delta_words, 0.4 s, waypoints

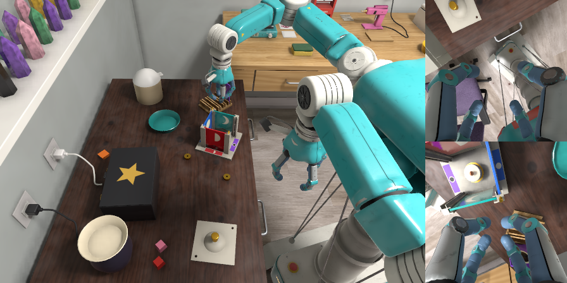R 31 627 795, -1 100 0, -17 0 99, 24, tips 0 -19 123, 18 0 124, 0 19 123, -19 0 123. L 189 513 384, 0 100 -1, -29 1 96, 69, tips 0 45 124, 37 0 124, 0 -37 124, -37 0 124. Camera 775, 1 73 68, 100 -1 0

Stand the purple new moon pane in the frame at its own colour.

R right 11 down 10 away 94 cw 10t500500499i499500499m500499500r500500500 L right 0 close 28t500484497i480500495m500520495r520500495
